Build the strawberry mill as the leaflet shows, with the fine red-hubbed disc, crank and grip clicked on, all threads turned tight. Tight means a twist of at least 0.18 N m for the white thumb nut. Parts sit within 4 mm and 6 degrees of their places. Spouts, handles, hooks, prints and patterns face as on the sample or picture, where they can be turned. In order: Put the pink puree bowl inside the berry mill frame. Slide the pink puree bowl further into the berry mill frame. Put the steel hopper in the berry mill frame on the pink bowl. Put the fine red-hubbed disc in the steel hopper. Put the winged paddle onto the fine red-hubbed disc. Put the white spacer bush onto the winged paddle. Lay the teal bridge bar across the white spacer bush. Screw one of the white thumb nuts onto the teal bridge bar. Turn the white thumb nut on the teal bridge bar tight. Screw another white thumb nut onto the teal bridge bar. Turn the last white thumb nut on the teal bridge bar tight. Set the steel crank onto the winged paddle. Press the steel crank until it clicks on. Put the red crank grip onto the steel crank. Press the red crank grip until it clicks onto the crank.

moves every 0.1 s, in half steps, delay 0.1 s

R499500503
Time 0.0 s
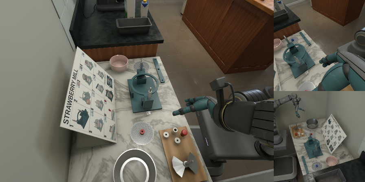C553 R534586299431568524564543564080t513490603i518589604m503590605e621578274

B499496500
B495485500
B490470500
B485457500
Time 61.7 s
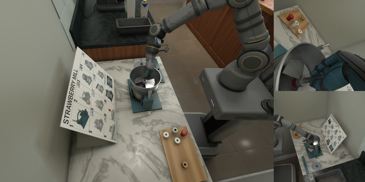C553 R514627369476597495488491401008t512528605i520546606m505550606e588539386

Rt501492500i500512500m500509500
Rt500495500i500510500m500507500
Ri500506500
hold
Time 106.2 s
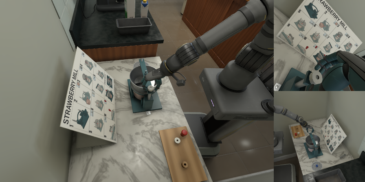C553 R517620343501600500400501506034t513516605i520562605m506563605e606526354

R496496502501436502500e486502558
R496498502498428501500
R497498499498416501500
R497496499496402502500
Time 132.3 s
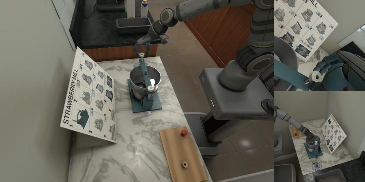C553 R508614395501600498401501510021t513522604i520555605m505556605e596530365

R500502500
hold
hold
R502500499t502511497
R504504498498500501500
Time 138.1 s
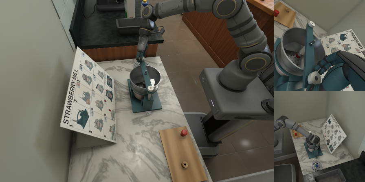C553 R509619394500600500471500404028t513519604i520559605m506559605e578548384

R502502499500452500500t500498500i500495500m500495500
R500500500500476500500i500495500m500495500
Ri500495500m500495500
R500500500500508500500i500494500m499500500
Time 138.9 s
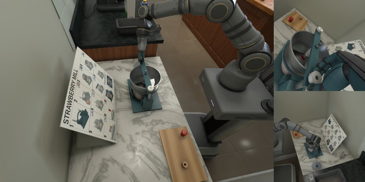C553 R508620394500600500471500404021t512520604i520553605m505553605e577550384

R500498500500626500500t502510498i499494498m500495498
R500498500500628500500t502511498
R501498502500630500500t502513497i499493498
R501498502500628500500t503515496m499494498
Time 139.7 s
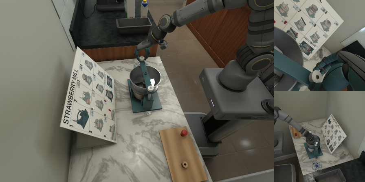C553 R509620395502600499401502517019t512522604i521554606m505554605e593531366

R500502500503612501500
R500498500504618500500
R499494498506626499500
R499494498506630499500
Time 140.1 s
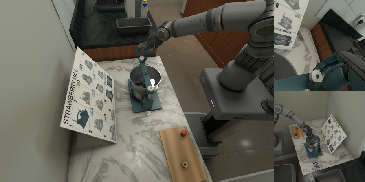C553 R509620395501600497433502574019t514522604i520554605m505553604e588539341

R499496498506630499500
R499496498504628498500t501512497i499491497m500494498
R502498499504616498500t501505499i500496499m500497499
R502498499502600499500t501500500i500501500m500500499
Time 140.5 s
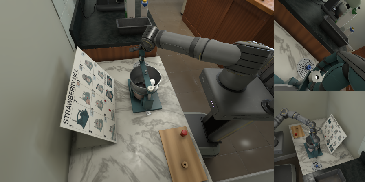C553 R509620395500600499500501600020t512521604i520554605m504553605e578562326

R502498499502568499500t501499500i500502500m500501500
R500498500502534499500t501499500i499502500m500501500
R500498500500492500500t501498500i500502500m500502500
R500498500500456500500t501496500i500505500m500504500e523484471
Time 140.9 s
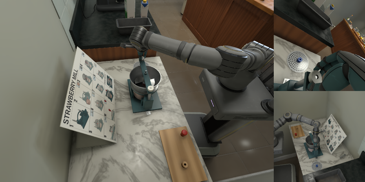C553 R509620395500600500535500594025t513519604i520557605m504556605e571570331

R500498500500422500500t500495500i500506500m500506500
R501500502500396500500t500498500m501505500
R501500502500380500500
R501500502500374500500
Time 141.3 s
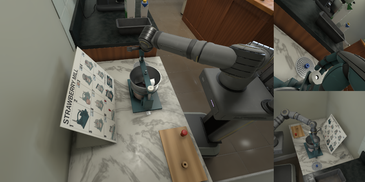C553 R508620395500600499483501599034t513516604i520563605m505562605e579560325

R501502502500372500500
R500504500500372500500
R500502500501378502500
R497494499502384504500e552412671
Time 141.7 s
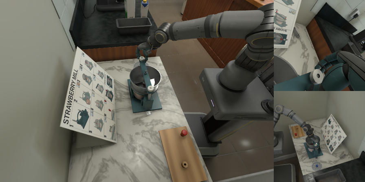C553 R509622395502600498422503562034t513516604i520563605m505562605e588537344

R496488500502390504500
R496486500502386504500
R496488500500380504500
R496490502497374504500
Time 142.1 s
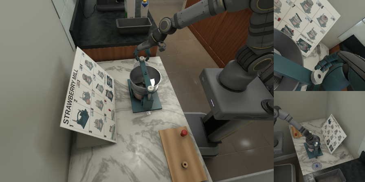C553 R509620394502600501400502502034t513516604i520563605m505562605e593531366

R496494502497372504500
R498498501496370502500
R500502500498370501500
R501502502497370499500
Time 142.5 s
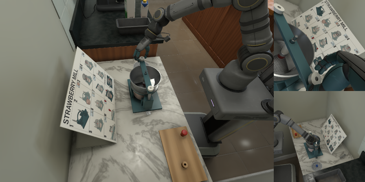C553 R508619394500600501419501442034t513516604i520563605m505562605e589535375

R504502503497376499500t500504500i500496500m500497500e432582543
R504502503497392499500t500505500i500495500m500496500
R503502501500414500500i500494500m500496500
R502500499500446500500t499499500i500494500m500496500
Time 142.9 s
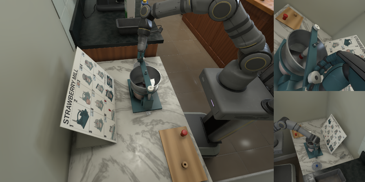C553 R509620395500600500480500402027t513519604i520558606m505559605e576550384

R502500499i500494500m500496500
R500500500499490498500i500494500m500496500
Ri500499499m500496500
R501500502500500500500i500500499m500496500
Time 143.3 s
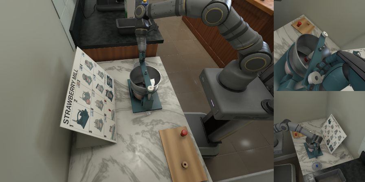C553 R509620394500600500492500400024t513517604i520554606m505555605e574553385

Rt500501500i500498499m500499500
Rt501508499i499494499m500498499
Rt501514497i499491498m500495497
Rt501518496i499489497m499492497
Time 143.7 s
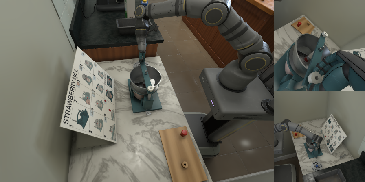C553 R509620394500600500492500400021t513520604i520553605m505554605e574553385

R501498502500516500500t501516496
R500498500500540500500i498489497
R498498501500574500500t501511498i498492498m500495498
R498498501500602500500
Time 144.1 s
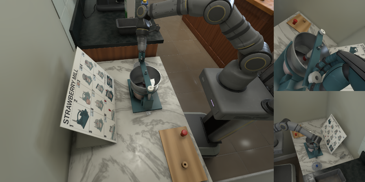C553 R509620394500600500479500402020t511520604i521553606m505553605e575551384

R498500501500620500500t503511497
R501500502500626500500
R501500502500628500500t503513497i498491497
R501500502500630500500t504515496m500494498
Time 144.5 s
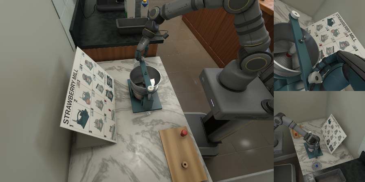C553 R508620394500600500423500436020t511520604i520552606m505553605e585539379

R502500504502628499500t504517496i498490497
R504500503502626499500
R503502501502620499500i498489496m500493497e510490403
R503502501500614500500t504515496i498487496m500492497
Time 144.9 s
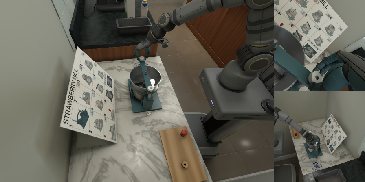C553 R508620395501600500400501505019t512522604i520554606m505554605e593531369

R503502501500610500500
R503502501502614499500
R502498499504620500500e446618310
R501496497506626499500
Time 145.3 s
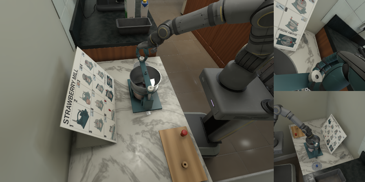C553 R509620395501600497430503572019t514522604i521554606m505553605e587540340

R498496496506628499500
R498496496505630497500
R500498496505626497500t501511497i498491497m500495498
R501498497503612496500t501503499i500498499m500499499
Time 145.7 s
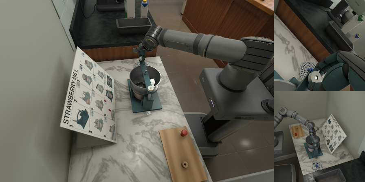C553 R509620395499600498488502599019t512521604i521553606m505553605e580558326

R501498497503592496500t502500500i500501500m500500499
R501498497501558497500t502499500i500502500m500501500
R502500499501522497500t502498500i500502500m500501500
R500500500500480500500t501498500i500502500m500501500
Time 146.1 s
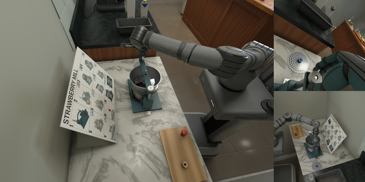C553 R509620395500600500536500593024t513519604i521556606m505556606e570570331

R500500500500446500500t501494500i499508499m500506499
R500498500500414500500t500495500m500508499e550452457
R500500500500390500500t500498500i499505499m500506500
R501500502500378500500
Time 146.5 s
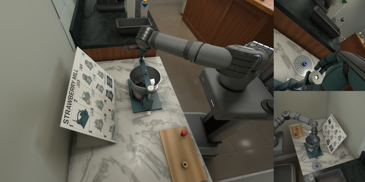C553 R508620395500600499496501600035t513515604i520563605m505563605e577563326

R501500502500372500500
R501502502500372500500t499501500
R501504502500372500500m500499500
R500500500501380502500
